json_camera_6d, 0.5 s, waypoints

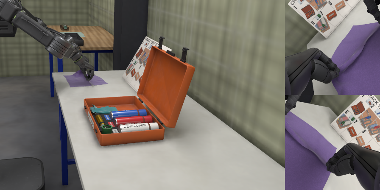R -318 -96 1999, -3 94 33, 91 -11 41, 0, tips 12 35 104, 20 41 105, 6 42 105, -8 34 51, -17 33 47. L -371 -155 2164, -3 94 33, -99 2 -14, 0, tips 14 -31 104, 20 -36 103, 5 -39 105, -8 -36 47, -18 -35 43. Base. Camera 607, 5 -95 -32
{"right": {"position": [-0.318, -0.096, 1.999], "rotation": [-0.423, -0.311, 0.851, 0.905, -0.112, 0.410], "gripper": 0.000, "thumb": [0.012, 0.035, 0.104], "index": [0.020, 0.041, 0.105], "middle": [0.006, 0.042, 0.105], "ring": [-0.008, 0.034, 0.051], "little": [-0.017, 0.033, 0.047]}, "left": {"position": [-0.371, -0.155, 2.164], "rotation": [0.139, 0.327, -0.935, -0.990, 0.016, -0.141], "gripper": 0.000, "thumb": [0.014, -0.031, 0.104], "index": [0.020, -0.036, 0.103], "middle": [0.005, -0.039, 0.105], "ring": [-0.008, -0.036, 0.047], "little": [-0.018, -0.035, 0.043]}, "base": [0.000, 0.000, 0.000]}

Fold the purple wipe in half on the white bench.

{"right": {"position": [-0.313, -0.095, 2.001], "rotation": [-0.415, -0.312, 0.855, 0.909, -0.110, 0.402], "gripper": 0.006, "thumb": [0.013, 0.024, 0.105], "index": [0.021, 0.053, 0.107], "middle": [0.007, 0.055, 0.107], "ring": [-0.008, 0.035, 0.053], "little": [-0.017, 0.034, 0.047]}, "left": {"position": [-0.372, -0.142, 2.169], "rotation": [0.130, 0.324, -0.937, -0.991, 0.009, -0.135], "gripper": 0.000, "thumb": [0.015, -0.053, 0.094], "index": [0.015, -0.028, 0.099], "middle": [0.003, -0.027, 0.098], "ring": [-0.009, -0.035, 0.047], "little": [-0.018, -0.035, 0.043]}, "base": [0.000, 0.000, 0.000]}
